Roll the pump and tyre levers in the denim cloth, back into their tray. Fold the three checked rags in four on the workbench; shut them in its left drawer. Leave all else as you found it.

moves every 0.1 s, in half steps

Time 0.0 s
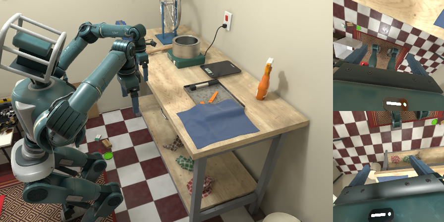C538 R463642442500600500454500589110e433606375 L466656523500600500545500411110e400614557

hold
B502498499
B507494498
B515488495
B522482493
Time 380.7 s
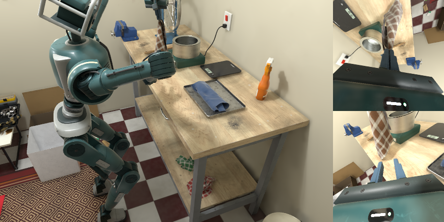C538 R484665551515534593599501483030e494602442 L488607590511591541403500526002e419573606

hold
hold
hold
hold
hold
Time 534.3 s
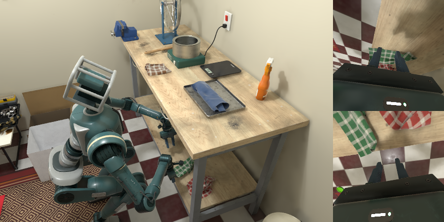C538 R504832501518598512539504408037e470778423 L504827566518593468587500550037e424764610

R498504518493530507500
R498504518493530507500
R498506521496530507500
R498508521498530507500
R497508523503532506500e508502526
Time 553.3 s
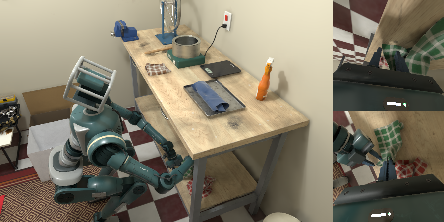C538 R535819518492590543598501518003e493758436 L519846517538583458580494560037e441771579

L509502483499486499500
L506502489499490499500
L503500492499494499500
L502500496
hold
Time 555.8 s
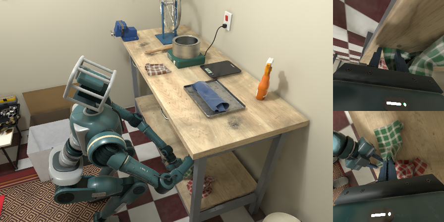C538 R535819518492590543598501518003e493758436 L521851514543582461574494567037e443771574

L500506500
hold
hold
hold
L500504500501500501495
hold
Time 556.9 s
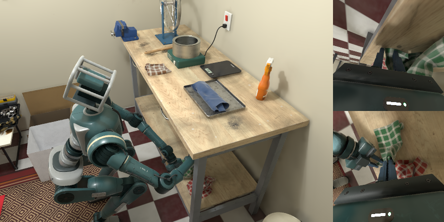C538 R535819518492590543598501518003e493758436 L521851514542582461574494567025e443771574

hold
L499502499500500500495
hold
L499504499500500500495
hold
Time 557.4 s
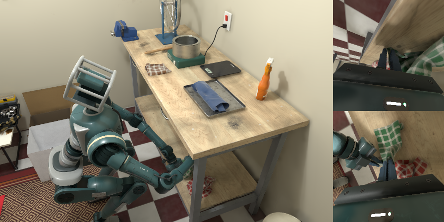C538 R535819518492590543598501518003e493758436 L521851514543582461574494567010e443771574

L497504500501500501497
hold
L497504500499500501497
hold
hold
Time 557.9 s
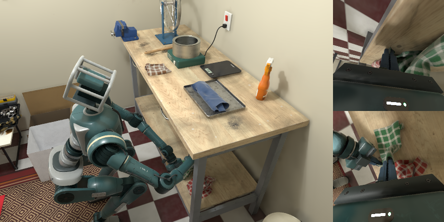C538 R535819518492590543598501518003e493758436 L521851514543581461574494567002e443771574

L497504500501500501500
hold
L497504500501500501505
hold
hold
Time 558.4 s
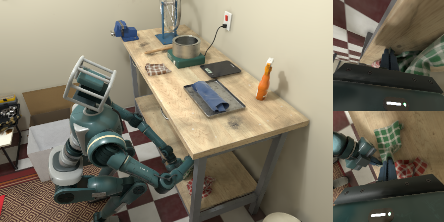C538 R535819518492590543598501518003e493758436 L521851514542582461573494568002e443771574

hold
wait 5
L496500504
R499498499 L493496507500502503500
R499496499499500499500 L490486513500506506500
R497496497499498499500 L487476515498506507500
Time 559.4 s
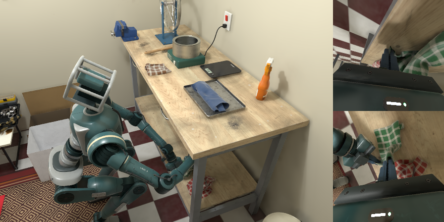C538 R534818518492590543598500518003e493757435 L519849516539583460575496566002e443770577

R493496498499498499500 L483472519498506507500
R489496497499498499500 L480470522501508507500
R485494495499498499500 L477470528503508509500
R482494495497498500500 L475468535504510507500
R479496495497496500500 L472468538506510506500
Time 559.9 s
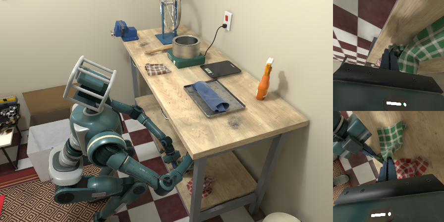C538 R531817516492591541598500520003e493757433 L513841524531586460580499560002e442766589

R479498495496496498500 L471466539508510506500
R479498495496496498500 L469468540508510506500
R476496495494496500500 L471468542508512506500
R475496494496496501500 L471468542507512507500
R475496494497494500500 L471468542507510507500
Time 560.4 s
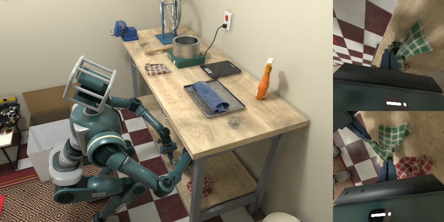C538 R525816515491592537597500523003e492756430 L505832534523590464585499552002e439759601

R475496494496494498500 L469468540507510504500
R473496495496496498500 L467468540507510504500
R472496494496496498500 L465468539508510506500
R469496491496496498500 L461468535508510506500
R459494489497496500500 L458472529508510506500
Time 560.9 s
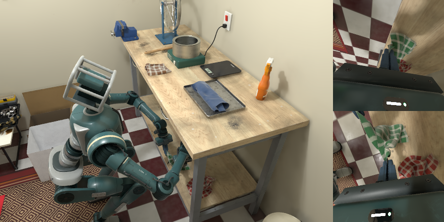C538 R516815513491594533596499528003e492756426 L495822546515594469590500543002e434751612

R448494486496496501500 L454474522507508504500
R444492485494496500500 L452474516507504504500
R442492483496496498500 L449476513507504504500
R442492483496496498500 L449478510507506504500
R444492485496496498500 L449478510506506503500
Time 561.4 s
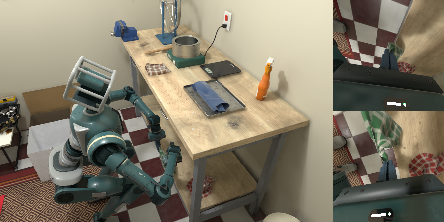C538 R500812509491595529595499531003e489755420 L481816550510596475592500539002e428746619

R444490485497496500500 L447476509506504503500
R444488482497496500500 L447474509507504504500
R445484483496496498500 L448472506507504504500
R447480485496496498500 L450470503506504503500
R451472483 L453466500
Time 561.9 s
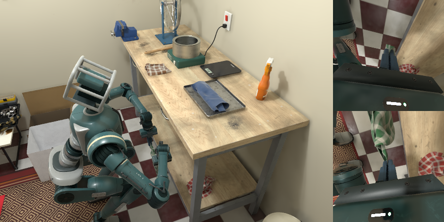C538 R484807505491596527594499535003e487755415 L467808551508598480594500535002e422742624

R455466485 L453460498
R461462485 L456458495501500501500e490476513
R464458485 L461458494
R466460485 L463460494
R472466488 L468464495
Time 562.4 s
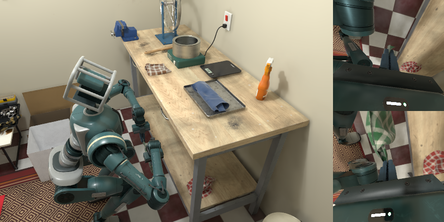C538 R473797502491596527594499535003e487752413 L456796549508598480594500535002e418737627

R480476491 L476474498
R489484494 L486484500
R496492496 L494492500
hold
hold
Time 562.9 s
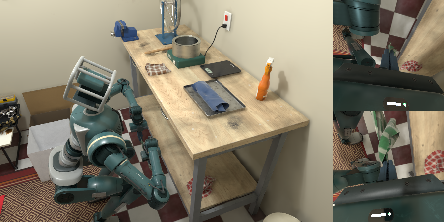C538 R470794501491596527594499535003e487752413 L453793548507598480594500535002e418736628

hold
hold
hold
hold
hold
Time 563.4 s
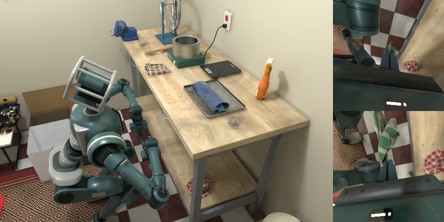C538 R470794501491596527594499535003e487752413 L453793548507598480594500535002e418736628

hold
hold
hold
hold
hold
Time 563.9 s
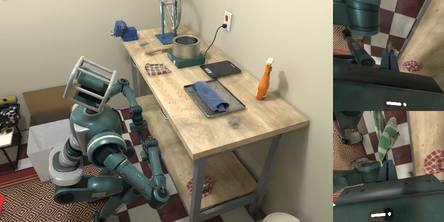C538 R470794501491596527594499535003e487752413 L453793548507598480594500535002e418736628

hold
hold
hold
hold
hold
hold
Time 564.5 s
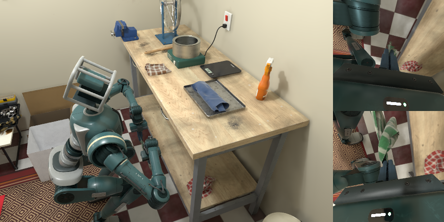C538 R470794501491596527594499535003e487752413 L453793548507598480594500535002e418736628

hold
R503496497e500496500 L501496501e500494500
R503490497e500488500 L501490501e500488500
R503484497e500480500 L499482501e500480500
R503476497e500474500 L500476503e500474500
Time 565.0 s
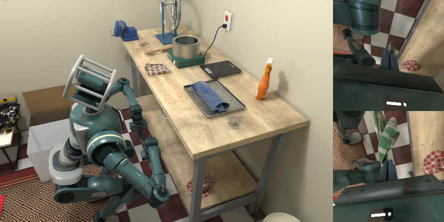C538 R470791501491596527594499535003e487749413 L453791548507598480594500535002e418733628

R503468497e500468500 L501470501e500470500
R504464499e500464500 L501462501e500466500
R504458499e501460501 L501456501e500460500
R503456497e501458501 L501456501e500458500
R503458497e501458501 L501458501e500460500
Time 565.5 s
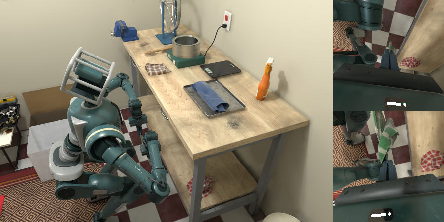C538 R470782501491596527594500535003e488739413 L453781548507598480594500535002e418723628

R504462499e500460500 L500462503e499462501
R504462499e500460500 L500460503e499460501
R503464497e500462500 L501462501e500462500
R503466497e500464500 L501466501e500466500
R504466499e500464500 L501468501e500466500
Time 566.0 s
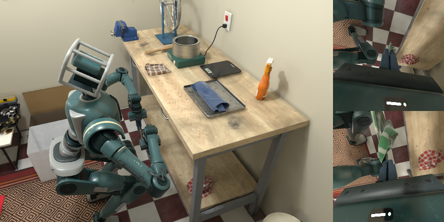C538 R470770501490596527594500535003e488729413 L453769548507598480594500535002e418712628

R504462499e500462500 L501462501e500462500
R503462497e500462500 L500462503e500462500
R503468497e500464500 L500466503e500464500
R504468499e500464500 L501468501e500466500
R506464497e500462500 L501464501e500464500
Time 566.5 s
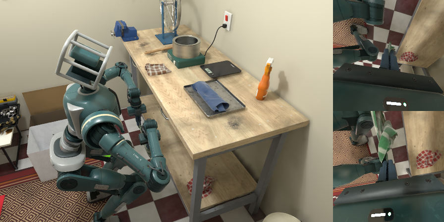C538 R470761501490596527594500535003e488719413 L453760548507598480594500535002e418702628

R503466497e499464499 L501466501e500464500
R503466497e500464500 L500466503e500466500
R504468499e500466500 L500468503e500468500
R504470499e500466500 L501470501e499468499
R503466497e499464499 L501466501e500464500
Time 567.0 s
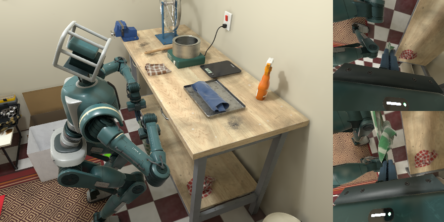C538 R470751501490596527594500535003e488709413 L453751548507598480594500535002e418693628

R503464497e500462500 L501462501e500462500
R503464497e500462500 L500462503e500464500
R504466499e500464500 L500466503e500464500
R504466499e500464500 L500466500e500466500
R503464497e500464500 L501464501e500466500
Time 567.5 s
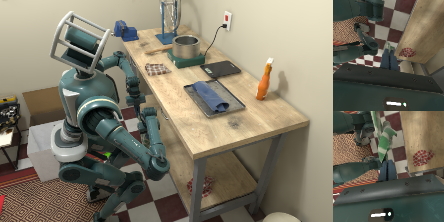C538 R470740501490596527594500535003e488699413 L453740548507598480594500535002e418683628

R503466497e500464500 L501466501e500466500
R504468499e500464500 L501468501e500466500
R506466497e500464500 L500466503e500464500
R503466497e500466500 L500466503e499466501
R503470497e500468500 L501470501e499468499
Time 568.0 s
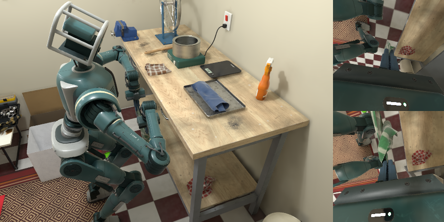C538 R470730501491596527594500535003e488690413 L453730548507598480594500535002e418673628

R504470499e500466500 L501470501e500468500
R504466499e500464500 L501466501e500466500
R503464497e500462500 L500462503e500464500
R503468497e500464500 L499466501e500466500
R504468499e500466500 L501468501e500468500
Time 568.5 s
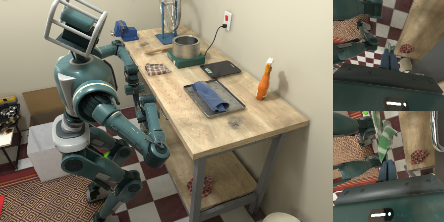C538 R470721501490596527594500535003e488680413 L453721548507598480594500535002e418664628

R506466497e500464500 L501466501e500466500
R503468497e499466499 L501468501e500466500
R503464497e500464500 L500464503e500464500
R503468497e500466500 L500468503e499466501
R504470499e500468500 L501470501e500468500
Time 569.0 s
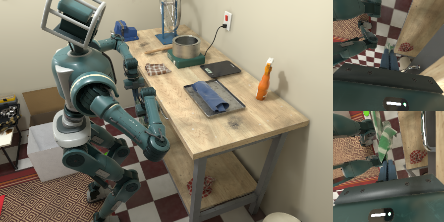C538 R470712501491596527594500535003e488671413 L453712548507598480594500535002e418654628

R504472499e497468500 L501472501e499470499
R503476497e496464498 L501474501e499468499
R503484497e497474497 L500482503e499476499
R503490497e499486499 L500490503e500488500
hold
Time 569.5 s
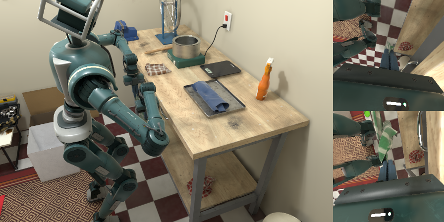C538 R470706501491596527594500535003e487664413 L453706548507598480594500535002e418648628

L501500501
hold
hold
hold
hold
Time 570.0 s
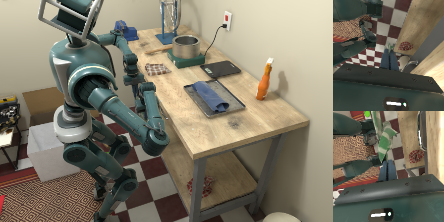C538 R470706501491596527594500535003e487664413 L453706548507598480594500535002e418648628

hold
hold
R504500499499504501500 L500498503
R506496500497510503500 L500496503
R504492502496518504500 L501492504
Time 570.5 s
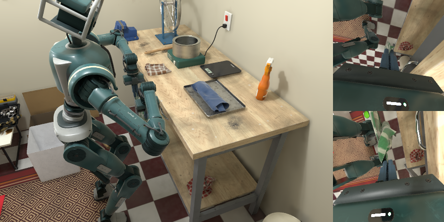C538 R470705501490596526595501530003e487664413 L453705548507598480594500535002e418648628

R504490504496524507500 L504488507
R506488506496530507500 L504486507
R506486506496532507500 L504486507
R504484507496532507500 L504486507
R504484507497534508500 L504484507500502500500
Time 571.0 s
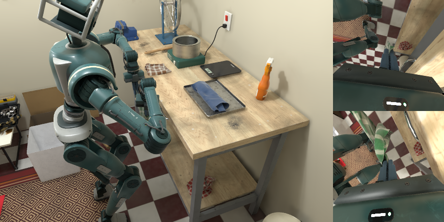C538 R471702503491596526600509502003e489665416 L454701550507598480594500535002e417646629

R504484507496534510500 L503484506
R504484507496534510500 L504484507
R505484509496534507500 L503486509
R504484510496534507500 L503484509
R504484510496532510500 L504484507
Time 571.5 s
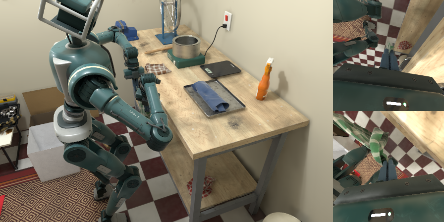C538 R471697505491596525594517471003e490666420 L454697552507598480594500534002e416643629

R505484509496532510500 L504484507
R504486507496534507500 L503484509
R504486507496534507500 L503486509
R503486509497534508500 L503488509
R504486507497534508500 L503486509
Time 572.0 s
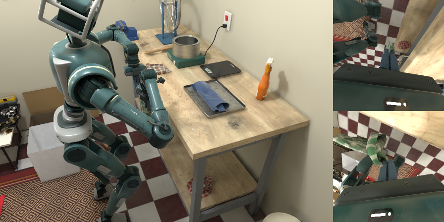C538 R471694508490596526579523443003e492666424 L455693554507598480594500534002e414641630

R504486507494534508500 L503486509
R505486509494534508500 L503486509
R505486509497534508500 L504486510
R504486507497534508500 L504486510
R504486507494536508500 L501486510
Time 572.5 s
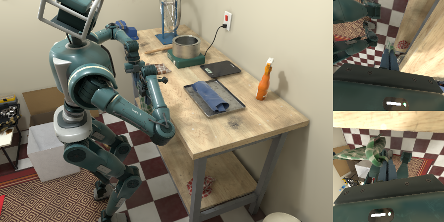C538 R472690510490596526556527422003e493667429 L455690555507598480594500534002e413639631

R505486509494536508500e511486514 L501486510
R505486509496534507500e515474507 L501486510
R504486507496534507505e513482507 L503486511
R504486507496534510500e507492513 L503486511
R504486507496534510500e507494513 L503486511
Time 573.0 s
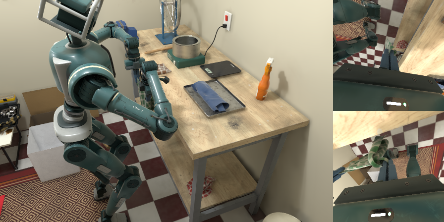C538 R472686513490596526527528408004e496663432 L456686558507598480594500534002e411637632

R506488506496534507500e510484510 L503486511
R507488507496534507500e513474507 L503486511
R504486507494534508500e511480509 L503486511
R504486507496534510500 L503486509
R505488509496534507500 L503486509
